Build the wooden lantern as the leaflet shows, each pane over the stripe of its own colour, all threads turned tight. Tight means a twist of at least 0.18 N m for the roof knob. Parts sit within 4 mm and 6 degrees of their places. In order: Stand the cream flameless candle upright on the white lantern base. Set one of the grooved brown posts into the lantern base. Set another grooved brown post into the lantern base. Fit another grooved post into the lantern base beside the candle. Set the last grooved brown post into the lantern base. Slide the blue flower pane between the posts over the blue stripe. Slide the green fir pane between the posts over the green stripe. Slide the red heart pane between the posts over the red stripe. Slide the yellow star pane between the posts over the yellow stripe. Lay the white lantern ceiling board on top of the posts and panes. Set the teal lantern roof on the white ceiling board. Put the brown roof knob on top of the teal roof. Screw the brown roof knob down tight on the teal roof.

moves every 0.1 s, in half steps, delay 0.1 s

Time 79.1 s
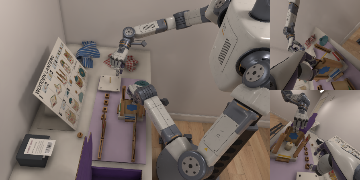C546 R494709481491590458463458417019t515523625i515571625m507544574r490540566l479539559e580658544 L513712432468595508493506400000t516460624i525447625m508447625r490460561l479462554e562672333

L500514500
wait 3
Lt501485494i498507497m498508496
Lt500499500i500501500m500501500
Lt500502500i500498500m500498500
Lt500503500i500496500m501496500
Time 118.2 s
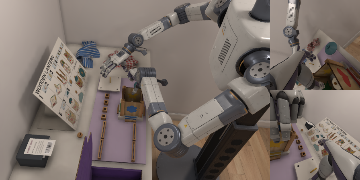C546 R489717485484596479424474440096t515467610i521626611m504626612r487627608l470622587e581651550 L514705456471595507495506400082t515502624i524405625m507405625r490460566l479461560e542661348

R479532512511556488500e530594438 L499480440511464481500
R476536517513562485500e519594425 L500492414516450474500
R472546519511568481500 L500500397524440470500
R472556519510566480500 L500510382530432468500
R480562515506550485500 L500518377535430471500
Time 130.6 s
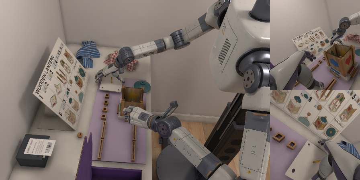C546 R482739491510599498401510508096t515467609i521627610m504627611r488628607l470623586e577676522 L516707404485589542586533462082t515502624i524405625m507405625r490460566l479461560e596667309

R500474500
R500458500502498501500
R500450500503492500500
R501450498509478501500
R504458498518458506500
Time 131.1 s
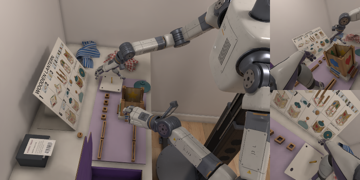C546 R482730491510600500401510505096t515467609i521627610m504627610r488628607l470623586e577674524 L516707404485589542586533462082t515502624i524405625m507405625r490460566l479461560e596667309

R505466496525440513500
R510468497527430517500
R511470498526430519500
R510472500520432520500
R507478500514444518500
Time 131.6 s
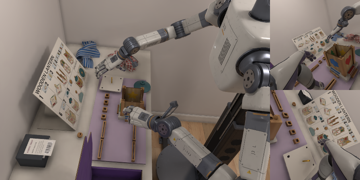C546 R483721491490597522412502453096t515467609i521627610m504627610r488628607l470623586e578667534 L516707404485589542586533462082t515502624i524405625m507405625r490460566l479461560e596667309

R506484502510460514500
R504492501506476509500
hold
hold
hold
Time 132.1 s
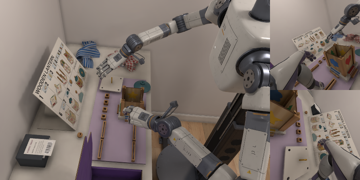C546 R484718492475594524427498432096t515467609i521627610m504627610r488628607l470623586e580662541 L516707404485589542586533462082t515502624i524405625m507405625r490460566l479461560e596667309

hold
Rt500502502i499497503m500493503r500498501
Rt501507507i497491508m500462506r499480507l501492507
Rt501514510i495484511m501430488r500435500l503461520
Rt499518511i496483510m502433469r501422474l507427503
Rt501514507i498487506m502460464r502444455l508429469
Ri499493503r502477464l505460457
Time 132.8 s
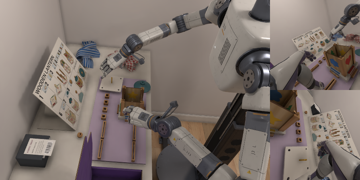C546 R483718492476594524426498432090t515480620i516612621m505558600r488563606l473578605e580662541 L516707404485589542586533462082t515502624i524405625m507405625r490460566l479461560e596667309

Rt500502501m500496491r501495485l502491473
Rm500498494r501499496
Rt499511502i500494502r500500495l500501495
R500502500t500512502i500489502r500500496
R500506500t500514501i500488501
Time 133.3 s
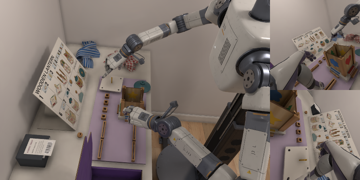C546 R483718492476594524426498432069t515489623i515604624m506544575r490541569l479539562e580662541 L516707404485589542586533462082t515502624i524405625m507405625r490460566l479461560e596667309

R501510498i500489500
R503510500i500490499
R503508500t500504499i500489500
R502508501t500509500i500488500
R501510498t500510500i500488500
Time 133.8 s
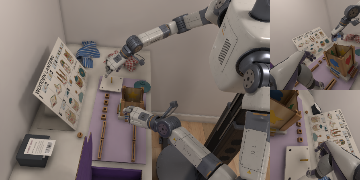C546 R484720492476594524426498432044t515505625i515584625m506543574r490540566l478539559e580662541 L516707404485589542586533462082t515502624i524405625m507405625r490460566l479461560e596667309

R501510498t500509500i500488500
R500510500t500509500i500495500
R502510501t500509500i500495500
R502510501t500510500
R500508500t500502499i500493499m500500499r500500499
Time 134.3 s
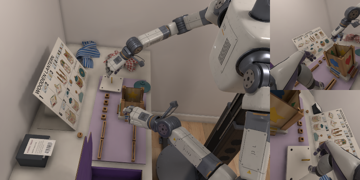C546 R484723491476594524426498432022t515520625i516570626m506543574r490540566l478539559e580663540 L516707404485589542586533462082t515502624i524405625m507405625r490460566l479461560e596667309

R500508500t500504500i499498500m500501500r501500500
R500510500t500504499i500497499r500500499
R500510500t500503500i500502500m500500501r500500501
R500510500
R501510498
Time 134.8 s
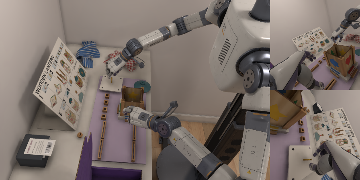C546 R484725492476594524426498432013t515527624i516566625m506544574r490540566l478539559e581664540 L516707404485589542586533462082t515502624i524405625m507405625r490460566l479461560e596667309

R501510498
R500508500
R500508500
R500508500
R500508500
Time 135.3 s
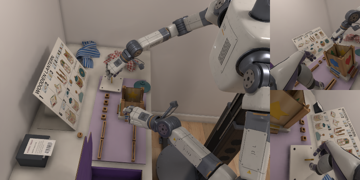C546 R484727491476594524426498432014t515527624i516567625m506543575r490540567l478539559e581665539 L516707404485589542586533462082t515502624i524405625m507405625r490460566l479461560e596667309

R499506502
R500506500
R500508500
R500508500
hold
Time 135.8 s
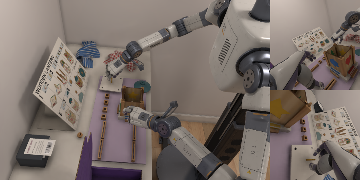C546 R484729491476594524426498432014t515527624i516567625m506543575r490540567l478539559e581665538 L516707404485589542586533462082t515502624i524405625m507405625r490460566l479461560e596667309

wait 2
R500502500t500505500i500496500
hold
R500504500t500505500
Rt500505500i500496500
Rt500504500i500496500
